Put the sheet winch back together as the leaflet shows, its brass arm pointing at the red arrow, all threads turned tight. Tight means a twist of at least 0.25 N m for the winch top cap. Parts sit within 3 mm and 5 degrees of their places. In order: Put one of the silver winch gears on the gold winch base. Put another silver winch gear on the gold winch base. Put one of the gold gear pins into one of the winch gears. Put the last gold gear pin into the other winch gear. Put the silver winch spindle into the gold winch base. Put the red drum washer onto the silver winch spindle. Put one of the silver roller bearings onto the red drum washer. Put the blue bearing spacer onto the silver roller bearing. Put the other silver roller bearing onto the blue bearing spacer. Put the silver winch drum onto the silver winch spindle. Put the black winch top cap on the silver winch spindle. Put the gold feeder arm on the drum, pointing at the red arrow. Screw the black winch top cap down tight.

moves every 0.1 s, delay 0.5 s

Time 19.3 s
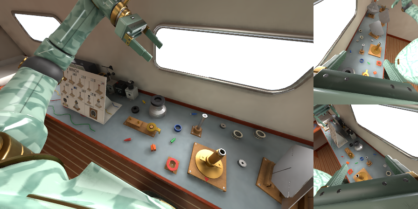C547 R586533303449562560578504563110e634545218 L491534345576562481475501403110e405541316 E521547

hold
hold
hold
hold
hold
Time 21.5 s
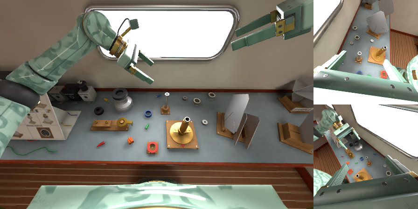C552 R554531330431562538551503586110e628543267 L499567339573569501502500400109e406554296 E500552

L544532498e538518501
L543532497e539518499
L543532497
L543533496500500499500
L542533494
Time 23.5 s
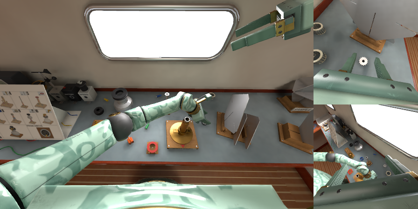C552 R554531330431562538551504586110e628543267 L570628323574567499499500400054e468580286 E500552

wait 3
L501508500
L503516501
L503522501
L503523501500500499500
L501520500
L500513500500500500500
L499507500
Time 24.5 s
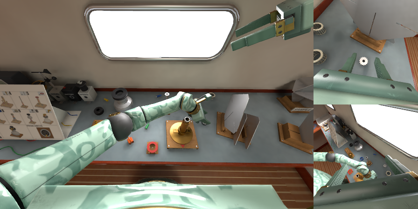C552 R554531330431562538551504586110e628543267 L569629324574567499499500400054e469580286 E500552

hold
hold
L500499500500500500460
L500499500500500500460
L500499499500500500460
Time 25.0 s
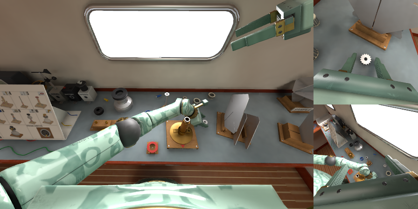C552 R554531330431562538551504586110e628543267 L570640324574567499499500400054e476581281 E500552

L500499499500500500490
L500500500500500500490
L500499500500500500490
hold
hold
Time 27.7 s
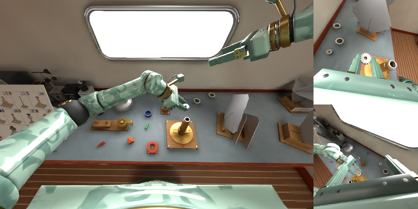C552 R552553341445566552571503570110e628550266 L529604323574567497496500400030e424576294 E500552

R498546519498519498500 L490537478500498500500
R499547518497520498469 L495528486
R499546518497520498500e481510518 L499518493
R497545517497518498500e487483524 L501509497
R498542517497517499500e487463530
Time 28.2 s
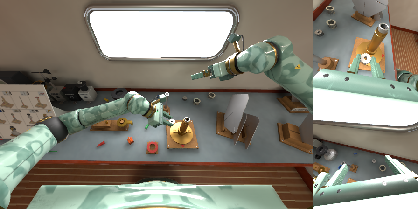C552 R550578351468570564590502543084e622560271 L516622310574567499498500400030e410585281 E500552

R500543517497518499500e480462533
R500546518497518499500e470474533
R499547518498517499500e465491529
R499544517498515500500e465506522
R499534512498512500500e472513513
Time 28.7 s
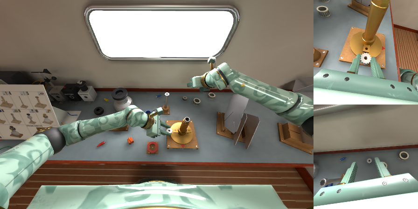C552 R549603361491574566599501512053e613558282 L515631306574567499499500400030e409589277 E500552

R499522507498508500500e481512507
R499511503e490507503
hold
hold
hold
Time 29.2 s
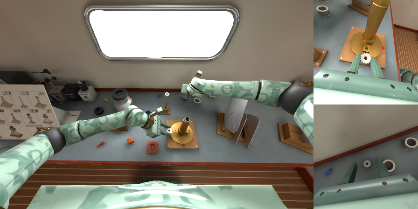C552 R548624369509577563599500486053e600553294 L515631306574567499499500400030e409589277 E500552

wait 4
R499507501 L500504500
R500516503 L501508501499500500500
R500523503e491510502 L505507501
R500523502e490508503 L509503500
R500519500e492507501 L510502499
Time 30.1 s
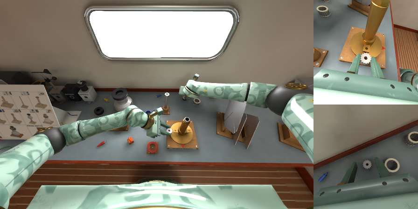C552 R548629371512578562598500481053e595557296 L515631306574567499499500400030e409589277 E500552

R500512500e494505501 L510502499
R501506499 L510502499
R500502500500500500460 L510502499
R500500500500500500460 L510502499500500500500
R500499500500500500460 L509502499
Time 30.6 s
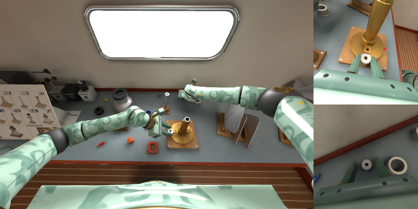C552 R548638372512578561598500481053e591560296 L518633306574567499499499400030e411590277 E500552

hold
L502502499
hold
hold
hold
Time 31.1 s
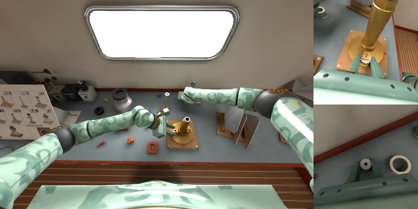C552 R548641372512578561598500481032e590562297 L523633306574567499499499400030e416591279 E500552

L501502499500500500517
hold
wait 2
R499494499 L495498500
R499485499500498500500 L487494500
R499472499500493500500 L478488501500498501500
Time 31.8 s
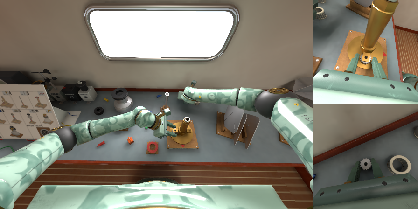C552 R548641372512578561598500481032e590562296 L523634306574567499499499400047e417592279 E500552

R498459498500488500500 L472482501500496501500
R498451495500484500500 L465480503500492501500
R498449492500482500500 L457482505499487502500
R498451487500481500500e529468487 L451486506499484503500
R499455481500481500500e528470484 L448489506499483503500
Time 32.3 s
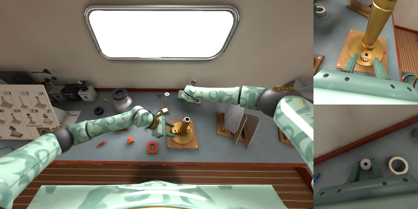C552 R548635371509578562599500486032e593558296 L518631306574567500500499400047e412590278 E500552

R501463473500481500500e530475479 L448493507499483503500
R502471466500481501500 L449495507499482503500
R503483461499481500500 L450497507498482504488
R503493458499481500500 L450497507498482504500
R503503456499481500500 L451499507498482503500
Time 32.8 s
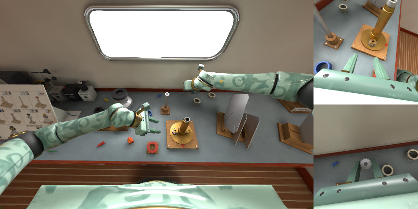C552 R547612367492578562599500513032e604545292 L498623308570570514520499402047e397585272 E500552

R504511456500480500500e522500471 L451499507498482503500
R504517457500480500500 L450500506498482503500
R503520457499481500500 L450500506498482503500
R503523456499481500500 L450501506498482503500
R503523456500481500500 L448501506497482503500
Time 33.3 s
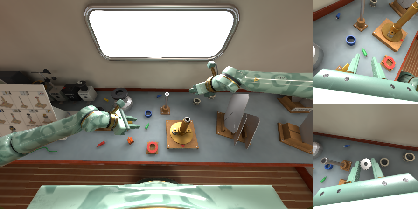C552 R549602346470578555587500549032e622537276 L469621312556575535554499416035e377575255 E500552

R503525456499481500500 L447501506497482502500
R502527456499481500500 L445501506497482502500
R499530458500481500500 L446502505497483502500
R496533462500483500500e502512493 L450502504497485502500
R495530472499486500500e498513501 L459501504498488501500
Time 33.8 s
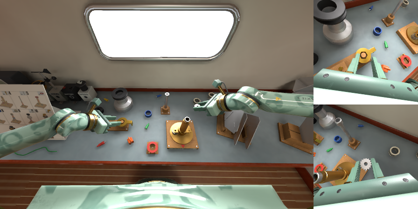C552 R551612323453578541565500576032e631540262 L442620315539579548578499438035e367562243 E500552

R494522485499491500500 L472501503499492501500
R495513495500495500500 L484501501
hold
L499499500
hold
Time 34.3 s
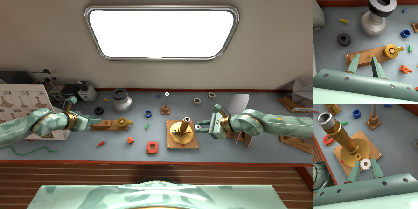C552 R550626304443578526541500591032e633544257 L417621318523582552592499460035e363551237 E500552

hold
hold
hold
hold
L501500499
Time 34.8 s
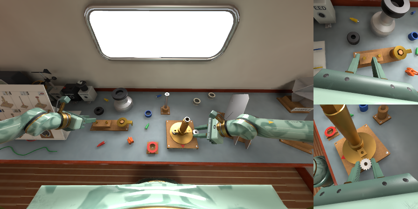C552 R549631302441578522535500594032e632547259 L411621318520582553594500465035e362547235 E500552

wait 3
R498504499 L501507502
R495508498 L502515505500499500500
R492507499 L502521505
R491503502 L501522503
R490502503 L501518501500500501500
R490502503 L500512500
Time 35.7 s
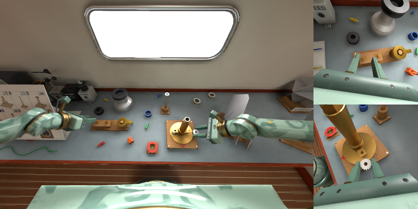C552 R548632302441578522535500594032e632547259 L412622318520582553594500465035e363548235 E500552

R491501503 L500506500
R491501503 L500501500500500500465
R491501503
R493501503
R496501502
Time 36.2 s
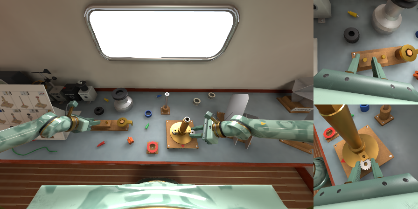C552 R544633303441577522535500594030e630550263 L412632320519583553594500466035e364556237 E500552

hold
hold
hold
hold
R500501500500500500517
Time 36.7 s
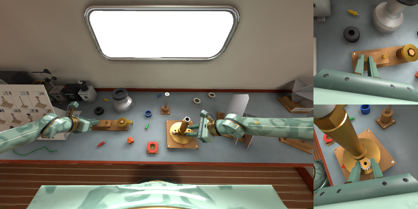C552 R540633304441578522535500594030e628552266 L412633320519583553594500466012e365557237 E500552

hold
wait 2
R504498497 L500496500
R512494494 L500489500
R517486493 L500482499
R516477494 L500479499
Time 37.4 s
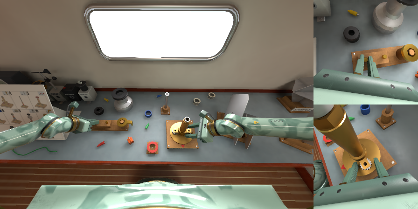C552 R540634304441578522535501594047e628552266 L412632320519583553594500466012e365557237 E500552

R511465495e511480480 L502476505
R506454498e510478480 L504472515
R500448501e508480483 L507468524
R494446504 L509465531
R485449508 L510463536
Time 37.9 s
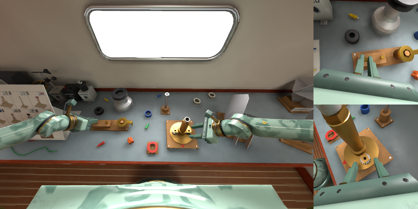C552 R545628302441578522535500594047e632547260 L412626320519583553594500466012e363553237 E500552

R475455514500499501500 L511463538e511512532
R465467520 L511464538
R458480524 L511464538501500501500
R454493526 L511465538
R452503526e464498552 L511465539
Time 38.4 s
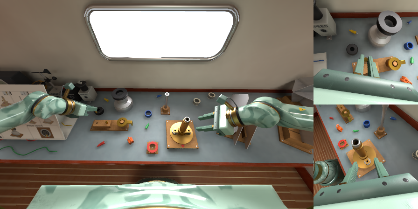C552 R546605303441578522535500594047e635539253 L415611331519583553594500466012e365554241 E500552

R451510524501501501488e461501548 L511466537
R450513521 L511468534
R450514517 L509474528
R449514513500500501500 L505482519
R448515509 L503490510
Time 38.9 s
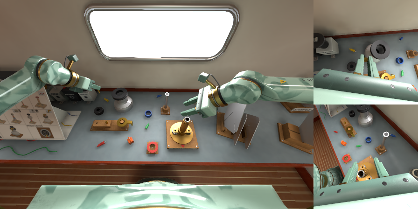C552 R523594315441578521534501594047e621534278 L422591353520583553594500465012e374559264 E500552

R447516505 L501495503
R447516503e451515521
R447515501e450515517
R447515499501500501500e450516512
R447516496e450518508
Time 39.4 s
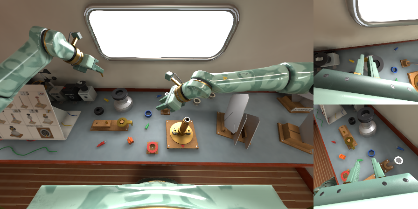C552 R496601323440577521534501594035e598539297 L426580365520583553594499465012e382556276 E500552

R448515494e450517504
R448516493e449517501
R448515492
R448516491
R450515490
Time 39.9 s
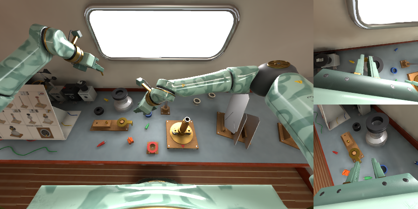C552 R471609324440577521534501594035e577545304 L426579366520583553594500466012e382556277 E500552

R453514489
R462511490
R474508493
R486505496
R494502499
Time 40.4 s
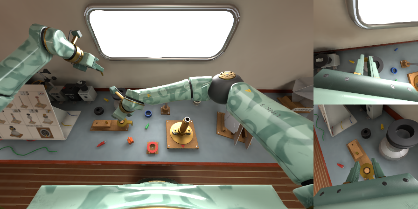C552 R441617319440577521534501594035e545555303 L426579366520583553594500466012e382555277 E500552

R499501500
R501500500500500501500
R501500499
hold
hold
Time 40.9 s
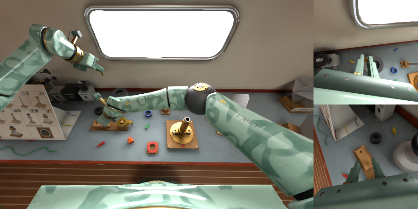C552 R429621316439577522534500594035e532558298 L426579366520583553594499466012e382555277 E500552

hold
R498507502
R495515504
R495520503
R496521502
R499518501
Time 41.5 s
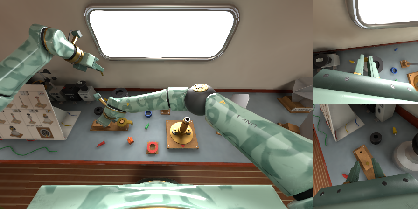C552 R429621316439576522534501594035e532559298 L426579366520583553594499466012e382555277 E500552

R500512500
R501506499
hold
hold
R500499500500500500465
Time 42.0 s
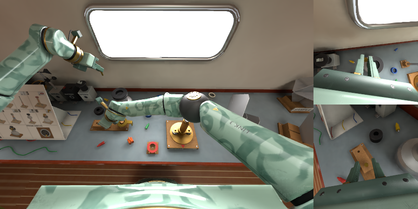C552 R426629317439576522534501594035e529564294 L426579366520583553594499466012e382555277 E500552

hold
hold
R500500500
hold
hold
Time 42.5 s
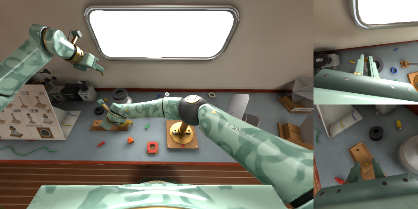C552 R427632317439576522534501594031e528566293 L426579366520583553594499466012e382555277 E500552

R500492500
R500483500
R501477500
R504475500500501500500
R513470506500503500500
R525467512500504500500e526475517
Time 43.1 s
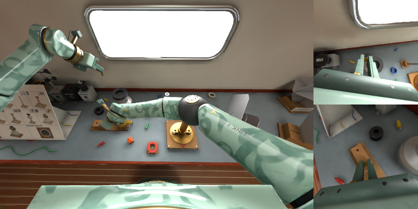C552 R427632317439576522534501594012e528566293 L426579366520583553594499466012e382555277 E500552

R538470518500505500500
R545476521500505500500
R549481522500506500500
R551484523500506500500 L501499499
R551487524500507500500 L508499494500502500500
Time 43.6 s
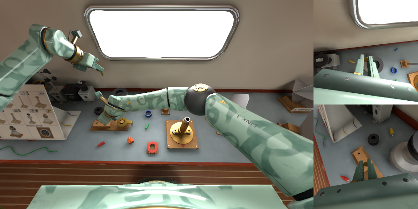C552 R430619319440576524537500593012e532559298 L426579366520583553594499466012e382555277 E500552

R552488524500507500500 L518501488500505500500
R552489524500507499500e542487500 L530507481500509500500
R552491524500507499500e541487497 L540512475500513500500
R552492524500507500500e540490494 L546517471499516500500
R552492524500507500500 L547518470499517500500
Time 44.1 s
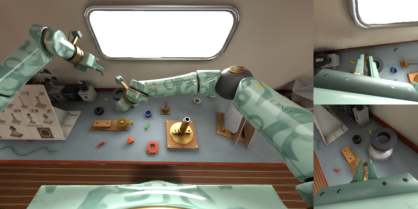C552 R454608331442576530546500589012e554550305 L426579365520583553594499465012e382556277 E500552

R552493524500507500500 L548519469500518500500
R552493524500507500500 L547519469500518499500
R552493524500506500500 L546520469500519499500
R551493523500506500500 L546520469499520500500
R549494522500506500500e526492488 L546520469500520500500
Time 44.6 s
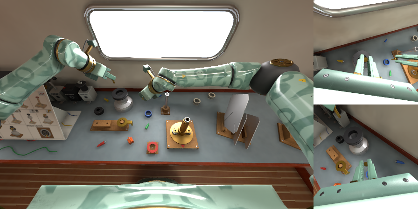C552 R481603344446576537557500582012e577544304 L445585354530583547585500447012e383559276 E500552

R545496520500505499500 L546520470500519500500
R534496516500503499500 L546520470500519499500
R522497510500502500500 L545520469500519499500
R510498504 L544521468500519500500
L544521469500518500500
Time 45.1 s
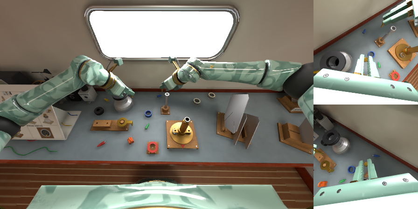C552 R511599358452576544567501574012e598541297 L472597337545583533559500419012e389567279 E500552

L544520470500518500500
L544520469500517500500
L542519471500515500500
L538518473500513500500
L527513480500509500500
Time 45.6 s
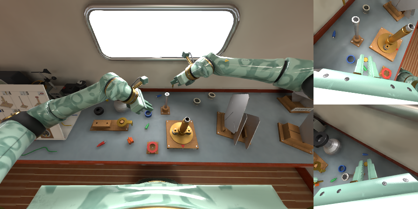C552 R521598363453576545570500572012e603539294 L496608321554583515528500404012e402575285 E500552

L517508488500506500500
L508503494
hold
hold
hold
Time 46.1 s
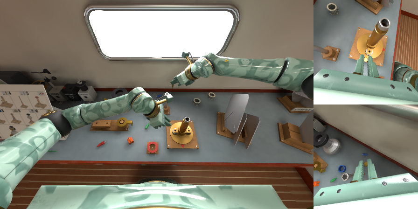C552 R521598363453576545570500572012e602539294 L517618308556583501503499400012e417581288 E500552

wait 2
L506501499500500499500
L512503499
L514504499
L511505499
L506506499e506506496
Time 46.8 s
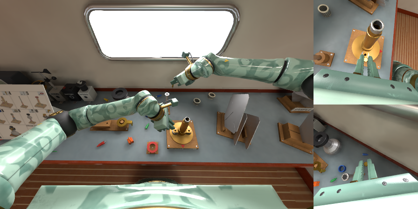C552 R521598363453576545570500572012e603539294 L519619306556583500500499400012e419581289 E500552

L501506499
L500506499
L500506500
L500506500
L500506500
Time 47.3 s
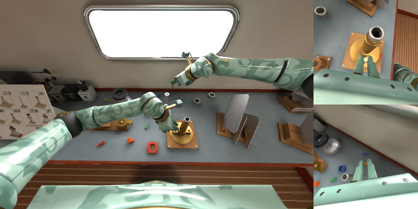C552 R521598363453576545570500572012e602539294 L524621306557583499500499400012e423583289 E500552

L500508499
L500509499
L500509499
L500507500
L500504500
